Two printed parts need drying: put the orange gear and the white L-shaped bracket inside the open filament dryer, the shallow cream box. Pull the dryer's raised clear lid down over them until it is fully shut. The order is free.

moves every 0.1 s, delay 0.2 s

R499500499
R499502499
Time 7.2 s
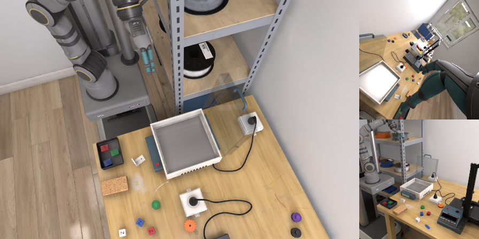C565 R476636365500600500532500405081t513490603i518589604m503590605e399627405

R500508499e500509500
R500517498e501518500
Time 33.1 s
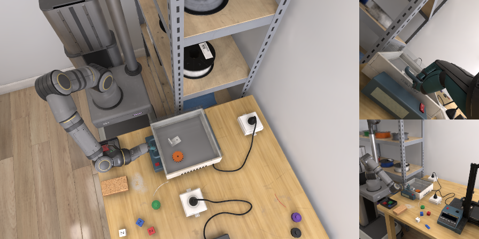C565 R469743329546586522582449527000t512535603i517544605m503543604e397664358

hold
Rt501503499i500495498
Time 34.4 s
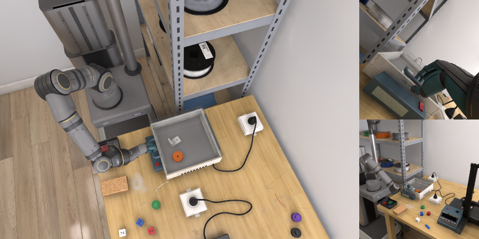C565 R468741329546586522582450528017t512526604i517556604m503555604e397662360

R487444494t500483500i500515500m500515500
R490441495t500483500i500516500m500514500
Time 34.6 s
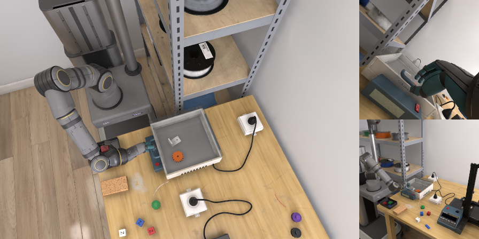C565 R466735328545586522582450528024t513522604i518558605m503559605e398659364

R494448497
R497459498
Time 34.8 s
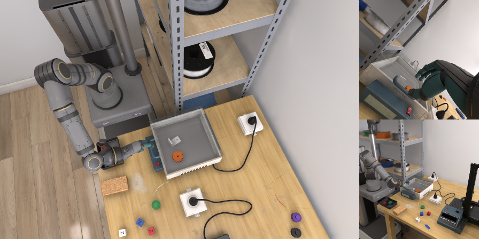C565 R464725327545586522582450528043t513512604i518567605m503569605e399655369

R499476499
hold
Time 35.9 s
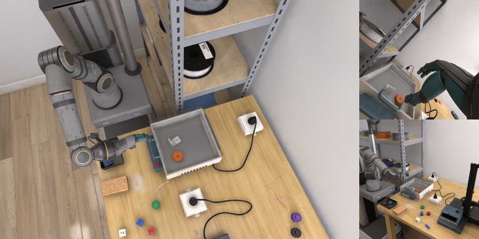C565 R463712326545586522582450528059t513503604i518576605m503575605e401653374

hold
hold
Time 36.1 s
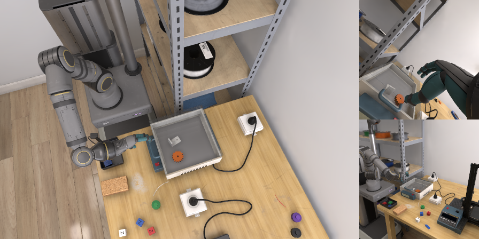C565 R463712326545586522582450528059t513503604i518576605m503575605e401653374

hold
hold
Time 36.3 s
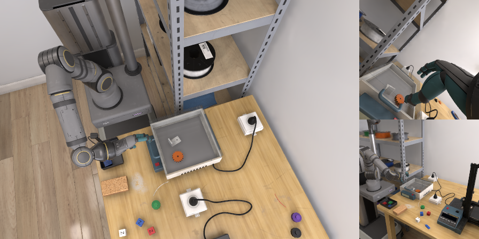C565 R463712326545586522582450528059t513503604i518576605m503575605e401653374

hold
hold
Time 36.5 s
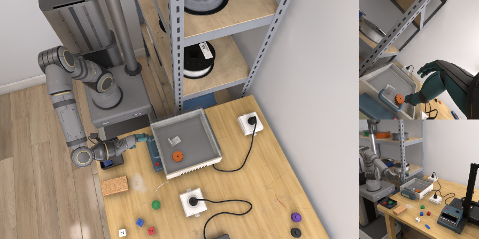C565 R463712326545586522582450528059t513503604i518576605m503575605e401653374

hold
hold
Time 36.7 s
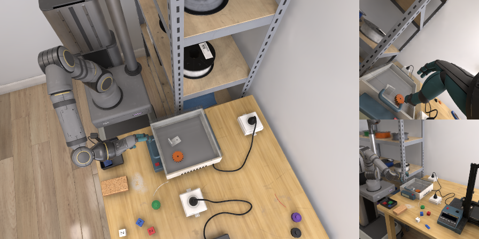C565 R463712326545586522582450528059t513503604i518576605m503575605e401653374

done
